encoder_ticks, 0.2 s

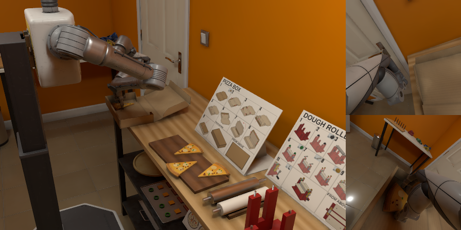R joints 63 8 -101 97 31 -39 41, 379 244 20, 0 2 -100, 8 100 2, 70, tips 11 6 134, 26 94 136, 7 91 136, -11 44 66. L joints 16 59 -35 124 22 -70 75, 580 328 146, 8 -16 -98, -96 -26 -4, 0, tips 22 -47 87, 18 -52 135, 7 -48 81, -11 -43 71. Torso joints 893. Base. Camera -99 -1467 810, 39 81 -44, 90 -43 0
2766,2134,895,3155,2403,1604,2518,70,11,6,134,26,94,136,7,91,136,-11,44,66,2226,2715,1650,3458,2301,1251,2900,0,22,-47,87,18,-52,135,7,-48,81,-11,-43,71,893,0,0,2048

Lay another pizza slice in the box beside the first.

2770,2135,897,3158,2405,1601,2519,70,11,8,134,25,94,136,7,94,136,-11,44,70,2226,2715,1650,3458,2301,1251,2900,0,23,-48,86,18,-52,135,6,-47,80,-11,-43,71,893,0,0,2048
